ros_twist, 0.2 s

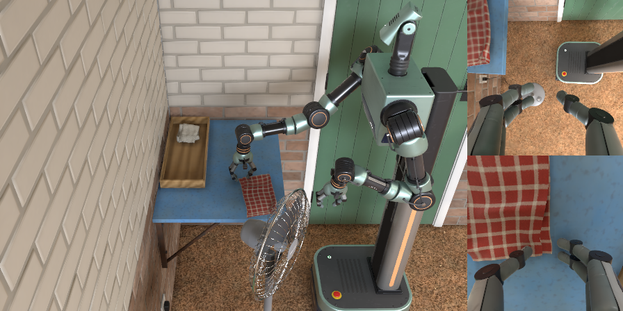R 612 -93 847, 3 0 -100, 99 17 3, 38, tips 0 -28 145, 12 27 147, -12 27 147. L 275 179 942, 10 -26 -96, -99 0 -11, 34, tips 0 27 145, 12 -25 147, -12 -25 146. Base. Camera 640 1589 2322, 0 -78 -63, -100 0 -1

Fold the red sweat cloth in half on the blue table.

right_twist: {linear: {x: -0.010, y: 0.002, z: 0.073}, angular: {x: 0.04, y: 0.13, z: 0.00}}
right_gripper: {position: 0.042}
right_thumb: {thumb_x: 0.000, thumb_y: 0.000, thumb_z: 0.000}
right_index: {index_x: 0.000, index_y: 0.000, index_z: 0.000}
right_middle: {middle_x: 0.000, middle_y: 0.000, middle_z: 0.000}
left_twist: {linear: {x: 0.000, y: 0.000, z: 0.000}, angular: {x: 0.00, y: 0.00, z: 0.00}}
left_gripper: {position: 0.035}
left_thumb: {thumb_x: 0.000, thumb_y: 0.000, thumb_z: 0.000}
left_index: {index_x: 0.000, index_y: 0.000, index_z: 0.000}
left_middle: {middle_x: 0.000, middle_y: 0.000, middle_z: 0.000}
cmd_vel: {linear: {x: 0.000, y: 0.000}, angular: {z: 0.00}}
